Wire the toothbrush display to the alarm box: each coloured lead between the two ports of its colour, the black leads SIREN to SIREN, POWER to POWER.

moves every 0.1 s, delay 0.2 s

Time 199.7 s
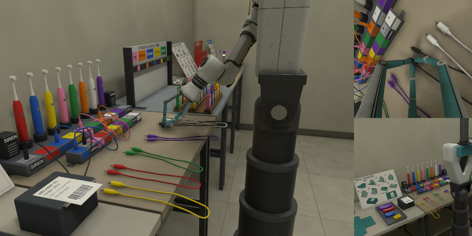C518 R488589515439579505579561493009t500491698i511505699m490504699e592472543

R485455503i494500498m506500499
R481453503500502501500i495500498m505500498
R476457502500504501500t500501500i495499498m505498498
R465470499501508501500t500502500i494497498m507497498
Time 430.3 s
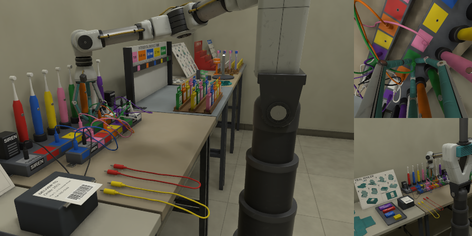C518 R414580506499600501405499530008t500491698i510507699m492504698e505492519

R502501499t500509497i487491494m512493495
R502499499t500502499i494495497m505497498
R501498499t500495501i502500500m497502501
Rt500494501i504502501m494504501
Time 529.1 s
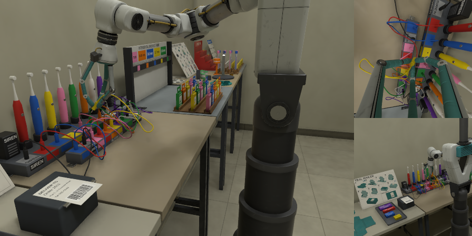C518 R429556470477597505419478554010t500489698i511506699m491504698e515493526

R450506516499484486500t500508497i488493495m512495496
R455505514500485488500t500509497i486492494m513494495
R466504511500488491500t500509497
R477502507500492494500
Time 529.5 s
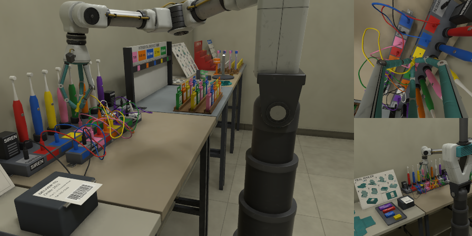C518 R412559476494600500407495537009t500489698i511506699m491504698e500488515

R489501504501496497500t500505499i491495497m508497497
R496499502501498499500
hold
hold
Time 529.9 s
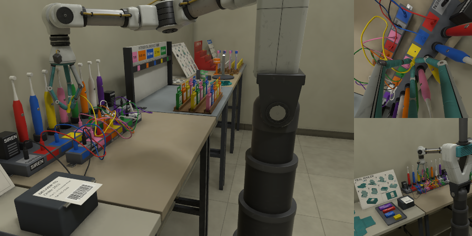C518 R406560478500600500405500530010t500489698i511506699m491504698e493487508

hold
hold
R501503498i492495497m507497498
R502509498t500504499i493496497m506498498
R502520498t500503499i494496497m505498498
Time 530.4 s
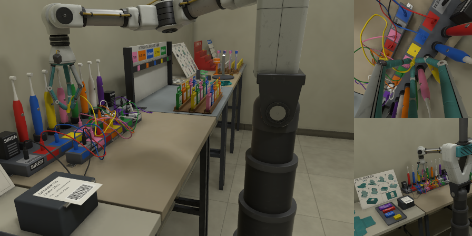C518 R406560478500600500405500530010t500489698i511506699m491504698e494487509

R503528499i494496498e501511497
R503532499t500503499i495497498
R503530499m504499499
R502525498
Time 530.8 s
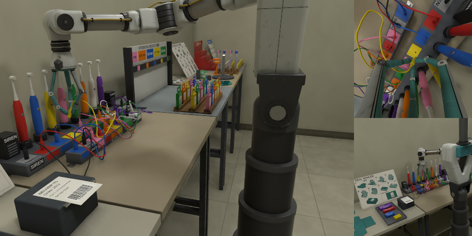C518 R407568478500600500405500530010t500489699i511506699m490505698e494490508

R502519498t500502499
R501513498
R500508499
R499504497
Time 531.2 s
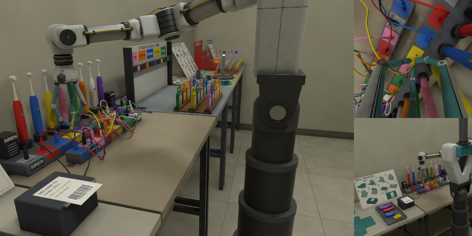C518 R407576478500600500405500530011t500489698i511506699m490505699e495494507

R497501495
R496500493
R495500493t500504499m506497498
R495501493t500505499i495497499
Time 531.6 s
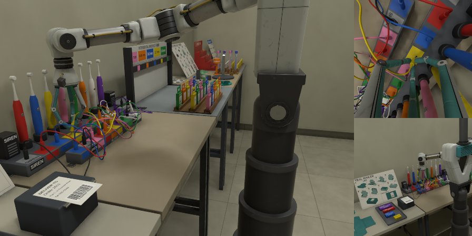C518 R406578477500600500405500530010t500488698i510506698m490505699e494495505

R496501493
R497501494m506496498
Ri493496498m507497498
hold
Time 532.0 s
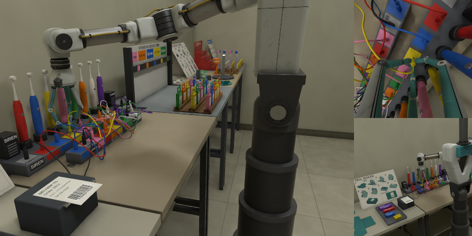C518 R405578475500600500405500530009t500489698i510506699m491505698e492495503

hold
hold
hold
R502500499t500507498i491494496m509495497
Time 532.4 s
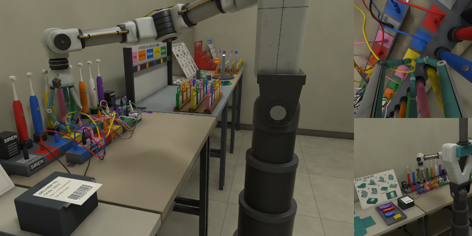C518 R404578475500600500405500530009t500489698i510506699m491505698e492495503

R503500500t500510497i486492494m513493495
R503502500m514493495
R502503500t500510497
R502505499i486491494
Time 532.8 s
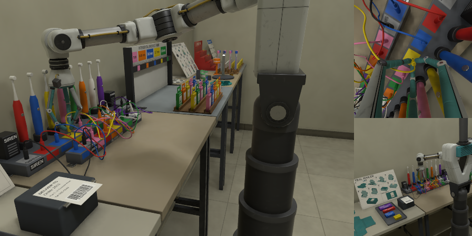C518 R405578475500600500405500530008t500490698i510506699m491504698e492495503

R502506499
R502507499
R502508499
hold
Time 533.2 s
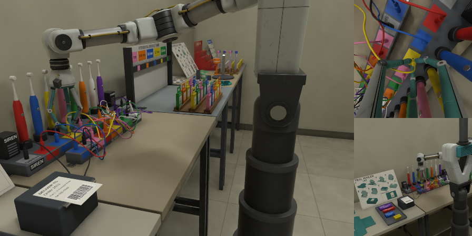C518 R405578475500600500405499530008t500490698i510506699m492505698e492495503

hold
R503507500
hold
hold
